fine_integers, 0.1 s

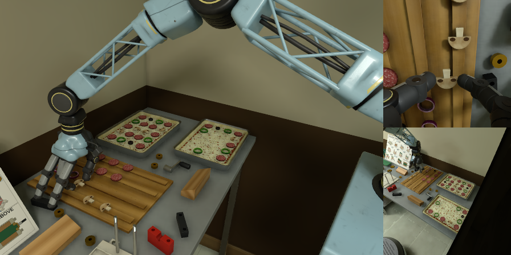R 846 211 942, 1 2 -100, -13 99 2, 31, tips 0 -29 175, 30 113 166, 0 25 178, -30 113 166. Camera 175 573 1515, 51 -72 -46, -79 -61 8
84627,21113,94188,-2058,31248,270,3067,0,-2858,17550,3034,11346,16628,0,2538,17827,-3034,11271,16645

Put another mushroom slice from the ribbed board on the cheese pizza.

83605,15938,95467,-2058,31283,298,1606,0,-2621,17496,3034,11446,16528,0,2198,17755,-3034,11222,16679
